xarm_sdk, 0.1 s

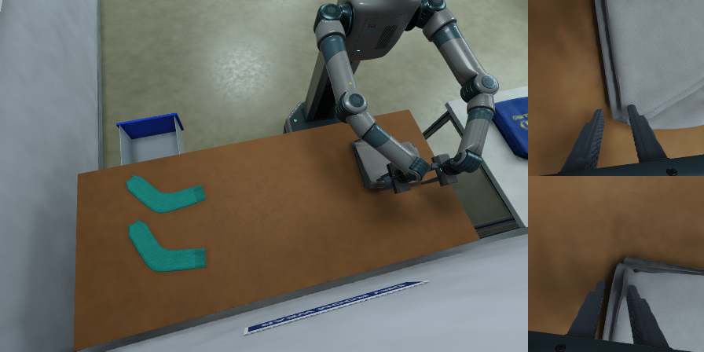R 748 -74 903, -15 -1 -99, -99 0 15, 34. L 749 137 903, -15 -1 -99, -99 1 15, 36. Base. Camera 1074 -734 2034, -37 10 -92, 18 98 4
right.set_servo_cartesian([748.2, -74.0, 903.2, 171.6, -0.8, -90.1])
right.set_gripper_position(223)
left.set_servo_cartesian([749.2, 136.6, 903.4, 171.4, -0.5, -90.5])
left.set_gripper_position(242)
base.move(0.0, 0.0, 0.0)

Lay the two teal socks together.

right.set_servo_cartesian([748.7, -74.7, 941.1, 175.7, 0.1, -89.6])
right.set_gripper_position(276)
left.set_servo_cartesian([749.9, 136.8, 941.2, 175.8, -0.2, -90.0])
left.set_gripper_position(282)
